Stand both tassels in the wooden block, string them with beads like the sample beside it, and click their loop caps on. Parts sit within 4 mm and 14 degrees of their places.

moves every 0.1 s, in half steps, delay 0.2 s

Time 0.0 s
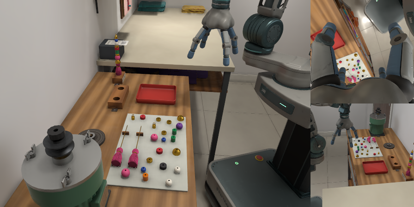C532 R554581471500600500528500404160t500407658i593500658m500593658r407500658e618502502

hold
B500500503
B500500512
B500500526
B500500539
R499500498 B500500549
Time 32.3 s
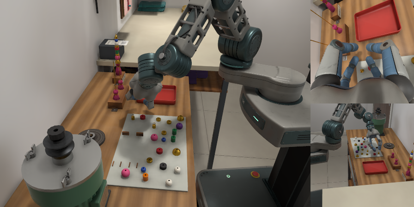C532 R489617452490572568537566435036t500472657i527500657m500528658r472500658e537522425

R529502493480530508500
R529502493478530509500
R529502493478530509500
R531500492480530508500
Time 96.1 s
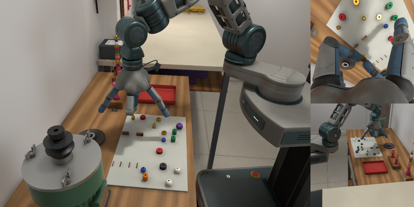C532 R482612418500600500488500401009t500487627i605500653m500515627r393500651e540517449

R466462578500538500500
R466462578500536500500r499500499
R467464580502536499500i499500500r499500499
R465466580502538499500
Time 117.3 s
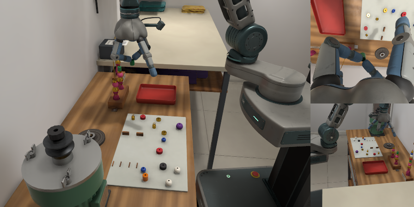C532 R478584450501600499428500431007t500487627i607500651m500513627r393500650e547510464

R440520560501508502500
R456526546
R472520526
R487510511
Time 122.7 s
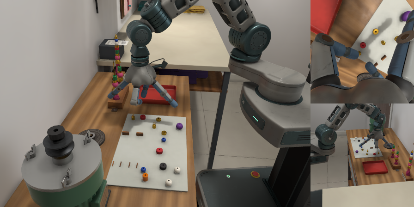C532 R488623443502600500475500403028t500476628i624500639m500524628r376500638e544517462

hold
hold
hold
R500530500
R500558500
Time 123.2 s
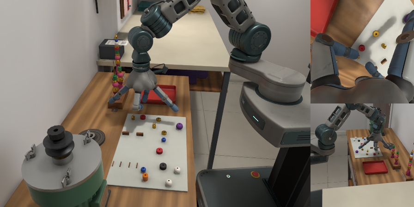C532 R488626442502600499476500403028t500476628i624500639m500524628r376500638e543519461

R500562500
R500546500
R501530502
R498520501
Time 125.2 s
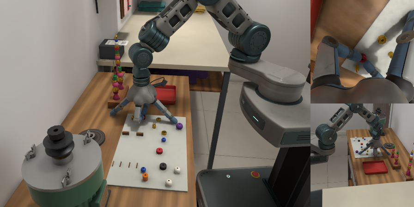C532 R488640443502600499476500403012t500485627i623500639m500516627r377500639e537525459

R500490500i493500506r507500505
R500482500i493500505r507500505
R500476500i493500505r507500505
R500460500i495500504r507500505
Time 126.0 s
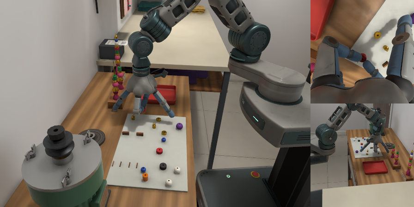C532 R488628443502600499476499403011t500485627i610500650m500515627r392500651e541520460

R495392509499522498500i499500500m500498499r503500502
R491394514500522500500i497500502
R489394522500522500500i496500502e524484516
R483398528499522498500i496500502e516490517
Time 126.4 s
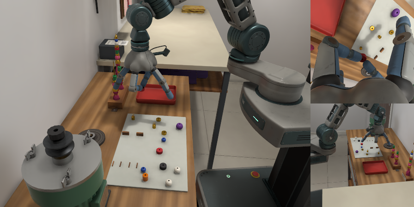C532 R488606444502600499462500407011t500485627i608500651m500515627r396500653e549512463

R479402539499522498500e504494516
R471414552501522497500t500502499i497500501r499500499e491498514
R464428566502522499500e481504516
R456452580500522500500
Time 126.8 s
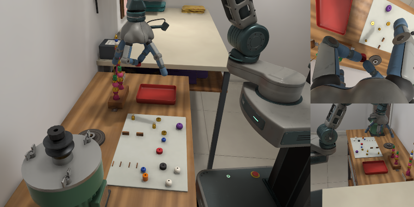C532 R484585451502600498448499415011t500485627i603500653m500515627r398500654e553509467

R449476589500520500500m500497498r501500500
R447502594500520500500
R449524593500522500500
R453538588500522500500
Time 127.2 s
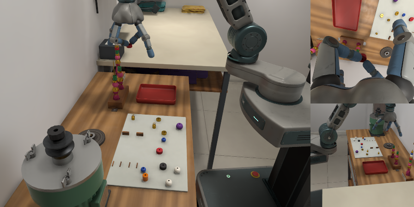C532 R475576468502600498436500423011t500486627i602500653m500515627r397500653e547511471

R456548580500520500500
R462546567501516502500
R471540550
R482526531
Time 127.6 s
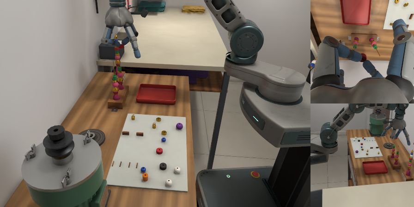C532 R465585485502600497425500434011t500486627i601500653m500515627r398500653e536518477

hold
hold
R500500500
hold
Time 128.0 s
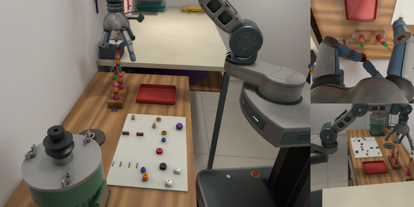C532 R462589491501600498424499436011t500486627i601500653m500515627r398500653e532523480

hold
R500502500
R500506500
R500512500
R500514500
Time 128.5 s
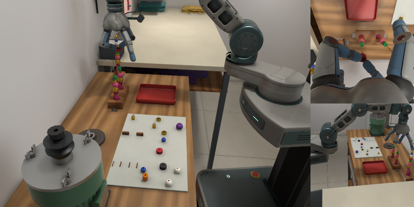C532 R462589491501600498424499436011t500486627i601500653m500515627r398500653e532523480

R500514500
R500516500
R500522500
R499530498
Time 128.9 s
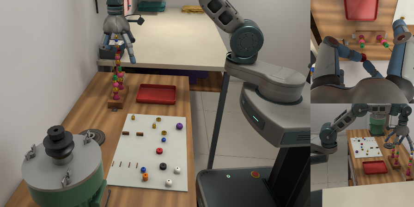C532 R462592491501600498423499436011t500486627i601500653m500515627r398500653e532523480

R500540500e498512505
R500548500e497518508
R501546502
R500536500
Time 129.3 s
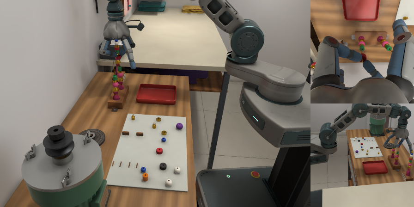C532 R462598491501600498424499436011t500486627i601500653m500515627r398500653e532525481

R499520498
hold
hold
hold
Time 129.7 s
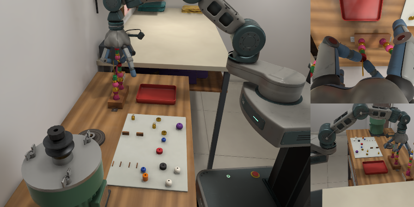C532 R462606491501600498424500436011t500486627i601500653m500515627r398500653e531527482

Rt500501499m500498499
Rt500500501m500500501
Rt500498500m500502500
Rt500495500m500505500
Rt500491500i507500496m500508500r493500496
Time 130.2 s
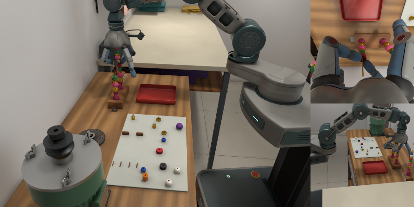C532 R462606491501600498424499436011t500485628i601500653m500515628r398500653e531527482

Ri512500493m500507500r487500492
Ri513500492r486500491
Ri512500492r488500492
R500488500i510500493r491500493
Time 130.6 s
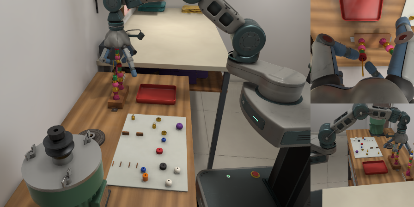C532 R462606491501600498424499436027t500477628i609500649m500523628r390500649e531527482

R500464500i508500493r492500494
R500436500500498500500i506500495
R499414498500494500500
R509410484500492500500i502500498r499500499
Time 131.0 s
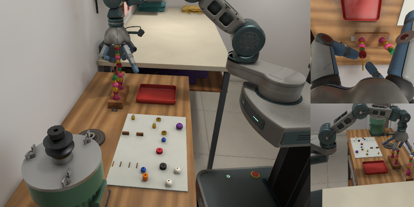C532 R462601491501600498424499435029t500476628i621500640m500524628r378500640e532526481

R519418456502492499500r499500499
R532440429502492499500
R539466409500492500500
R543490403500492500500
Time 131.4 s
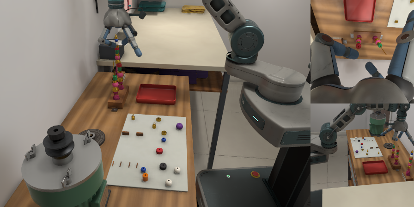C532 R464584485500600499427499431029t500476628i624500638m500524628r376500638e535521479

R544502399500492500500
R543510397500492500500
R542518399500492500500e533484470
R543524403500492500500e528490474
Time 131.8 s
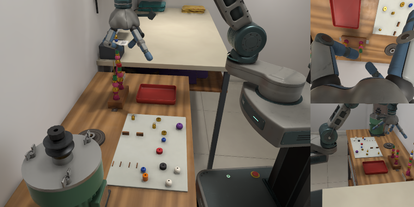C532 R473582465500600499431499427029t500476628i624500638m500524628r376500638e544513471

R543528403500492500500
R541532404500492500500
R540538405500492500500
R539544409500492500500
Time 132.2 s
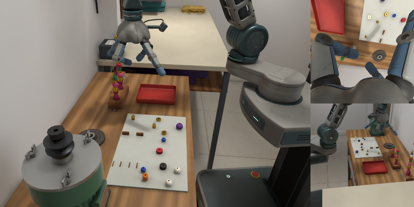C532 R482587444499600500435500424029t500476628i624500638m500524628r376500638e551510464

R539548409500492500500
R538552412500492500500
R537558414500492500500
R537562419500492500500
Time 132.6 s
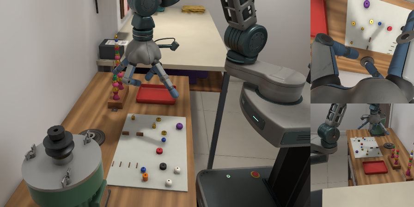C532 R491596425499600501440500420029t500476628i624500638m500524628r376500638e553509457

R534568422500492500500
R531574427498492501500
R529578432498492501500e482532454
R525574443
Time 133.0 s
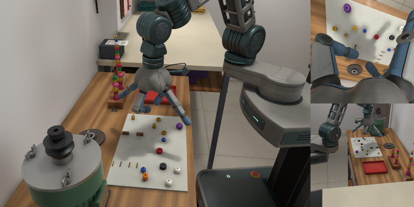C532 R498610408499600501444501417029t500476628i624500638m500524628r376500638e550511447

R519564456501498502500
R512546471
hold
R502504499
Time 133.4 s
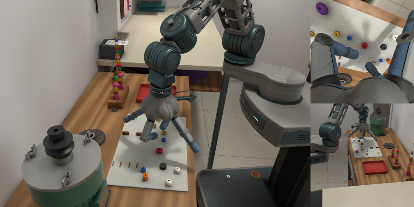C532 R503625397498600502447501415029t500476628i624500638m500524628r376500638e547517437

hold
hold
R500530500
R500558500
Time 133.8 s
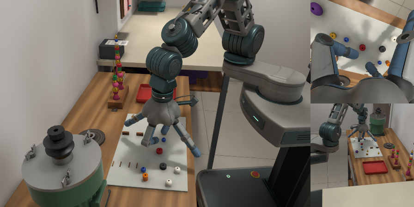C532 R503626396498600501447500415029t500476628i624500638m500524628r376500638e546518436

R500562500
R500544500
R501528502
R500520500
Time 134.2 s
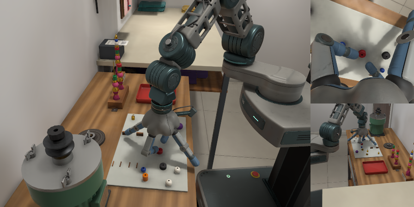C532 R503636396498600502447500415029t500476628i624500638m500524628r376500638e543522433

R500510500
hold
hold
Rt500505500m500495500
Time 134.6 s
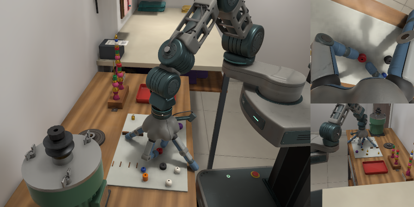C532 R503640396498600501447500415029t500476628i624500638m500524628r376500638e542524431

hold
Rt500505500m500495500
Rt500505500m500495500
Rt500505500m500495500
Rt500505500m500495500
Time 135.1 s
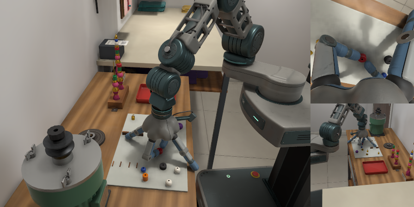C532 R503640396498600501447500415018t500482628i624500638m500519628r376500638e542524431

Rt500500499m500499499
Rt500501497i497500502m500497496r503500502
Ri494500505r506500506
Rt500502499i493500506m500497498r507500506
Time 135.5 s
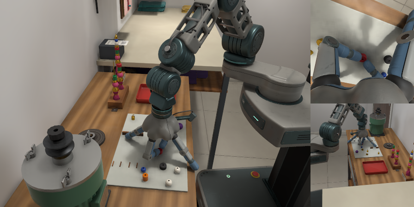C532 R503639396498600501447500415013t500485628i624500638m500516628r376500638e542524431

R500500500i493500505
R500494500i493500505r507500505
R500486500i493500505r507500505
R501476502i493500505r507500505
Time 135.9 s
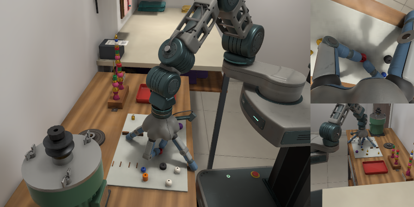C532 R503639396498600501447500415011t500485627i620500642m500515627r379500641e542524431

R497466503t500502499i494500504r507500505
R488450518500502500500i494500504r507500505
R478436537500504500500i495500504r507500505
R465432559499508498500i496500503m500497498r507500504
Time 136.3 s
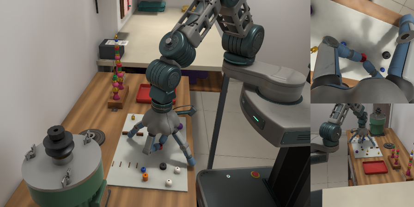C532 R503634397498600501447500415011t500485627i612500647m500515627r388500648e543521433

R456434573499510498500i495500503r506500503
R450438580500512500500i494500503
R451442584500512500500
R450446586502512499500
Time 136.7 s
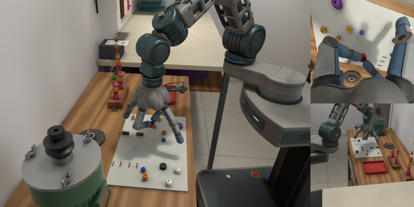C532 R495620409499600501442500419011t500485627i606500651m500515627r396500652e545516443

R449448587502512499500e498500544
R448448585500512500500
R449450587500512500500
R447452588502512499500
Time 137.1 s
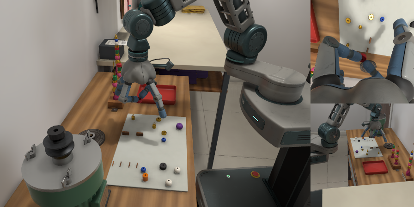C532 R485608427499600501435500424011t500485627i603500653m500515627r397500653e546513453

R447454588503512501500
R447456588501512502500
R447458590500510500500
R447462588502510499500
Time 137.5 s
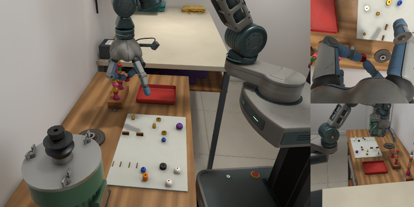C532 R474598446499600501429500430011t500485627i603500653m500515627r397500653e543514460

R450468585503510501500
R460478567
R471486550500504500500
R482494526
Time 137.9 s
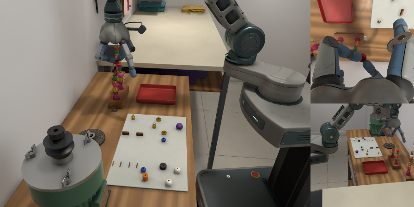C532 R463590464499600502424500435011t500485627i603500653m500515627r397500653e536517465

R493498509
hold
hold
hold
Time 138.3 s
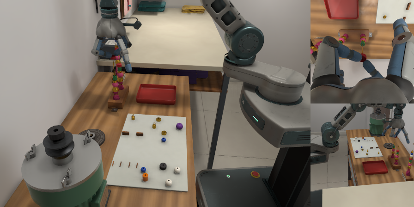C532 R460589469499600501423500436011t500485627i603500653m500515627r397500653e532520468

R500504500
R500508500
R499512498
R499514498
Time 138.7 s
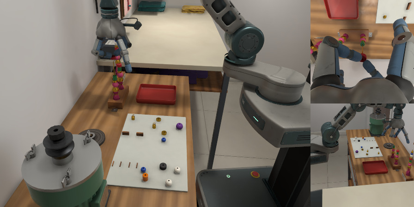C532 R460589469499600502423500436011t500485627i603500653m500515627r397500653e532520467

R500516500
R501518502
R501522502
R500528500
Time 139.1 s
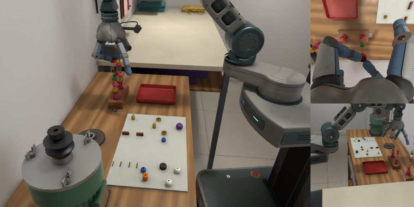C532 R460593469499600502423500436011t500485627i603500653m500515627r397500653e532520467

R500540500e498514507
R500548500
R500546500
R499536498
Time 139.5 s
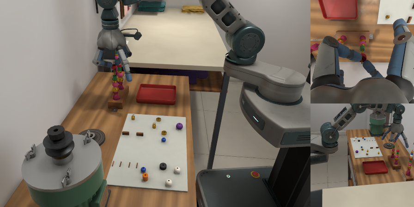C532 R460600469499600502423501436011t500485627i603500653m500515627r397500653e532522468

R500520500
hold
R500500500
hold
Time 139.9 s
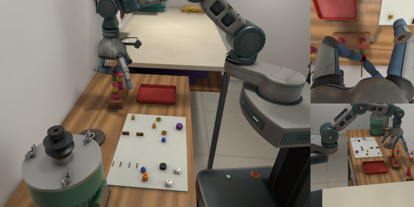C532 R460606469499600502423500436011t500485627i603500653m500515627r397500653e530524469

hold
Rt500501499m500499499
Rt500500499m500500499
Rt500498500m500502500
Rt500495500m500505500
